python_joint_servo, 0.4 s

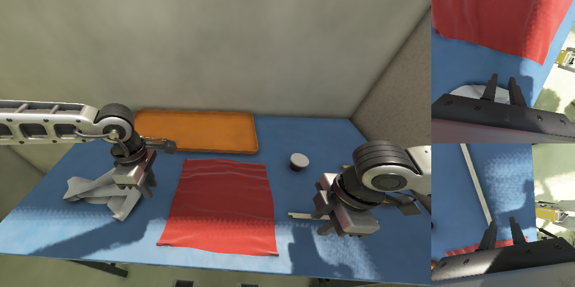R joints 97 70 -117 139 79 -75 -19, 270 -239 62, -6 1 -100, -100 2 6, 28. L joints 94 55 -110 123 -90 74 -24, 337 192 70, -9 -5 -99, -100 1 9, 24. Torso joints 394. Base. Camera 121 4 469, 70 3 -71, 4 -100 0
right.servo_j([1.686, 1.214, -2.043, 2.419, 1.376, -1.312, -0.339])
right.gripper.move(0.028)
left.servo_j([1.648, 0.952, -1.919, 2.143, -1.579, 1.295, -0.413])
left.gripper.move(0.024)
torso.move(0.394)
base.move(0.000, 0.000, 0.000)

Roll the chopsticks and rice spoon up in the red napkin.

right.servo_j([1.678, 1.368, -2.053, 2.283, 1.337, -1.276, -0.609])
left.servo_j([1.667, 0.922, -1.884, 1.795, -1.465, 1.295, -0.747])
torso.move(0.392)
